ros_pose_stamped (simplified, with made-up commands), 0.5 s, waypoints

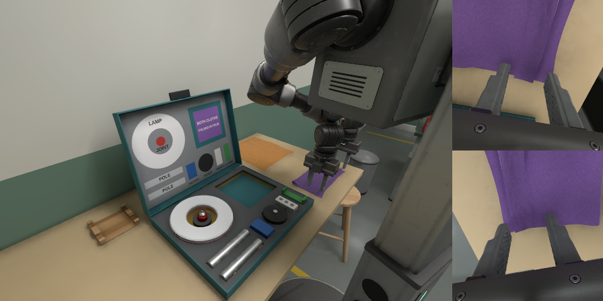R 289 -278 35, 0 0 -100, 95 31 0, 40. L 222 -62 34, 0 0 -100, -95 -31 0, 40. Base. Camera -225 582 546, 77 -43 -47, -48 -88 2
right_pose: {position: {x: 0.2885, y: -0.2775, z: 0.0352}, orientation: {x: 0.586, y: 0.811, z: 0.002, w: 0.001}}
right_gripper: {position: 0.0400}
left_pose: {position: {x: 0.2224, y: -0.0615, z: 0.0345}, orientation: {x: 0.809, y: -0.588, z: 0.001, w: 0.001}}
left_gripper: {position: 0.0399}
base: {forward: 0.0000, left: 0.0000, turn_left: 0.000}

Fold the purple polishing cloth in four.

right_pose: {position: {x: 0.2865, y: -0.2781, z: 0.0695}, orientation: {x: 0.586, y: 0.811, z: 0.001, w: 0.001}}
left_pose: {position: {x: 0.2209, y: -0.0625, z: 0.0685}, orientation: {x: 0.809, y: -0.587, z: 0.000, w: 0.000}}
base: {forward: -0.0001, left: 0.0000, turn_left: 0.000}
